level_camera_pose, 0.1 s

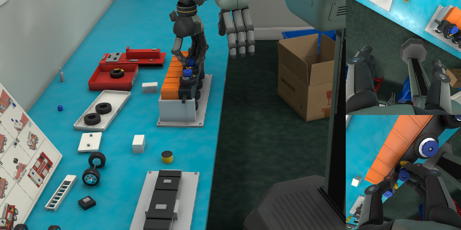R 5 649 1511, -1 100 0, 82 0 57, 23, tips 0 -19 145, 23 12 146, 0 21 147, -23 12 146. L 111 490 1248, 0 100 0, -24 0 97, 126, tips 0 76 145, 23 -74 147, 0 -74 147, -23 -74 147. Base. Camera 808, -3 49 87, 100 7 0
R501662628499600500582500557023t500500500i500500500m500500500r500500500 L528622562500600500476500597126t500500500i500500500m500500500r500500500 B500500500

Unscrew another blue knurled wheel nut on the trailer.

R501662627500600500548500588007t500503499i500501500m500493498r500501500
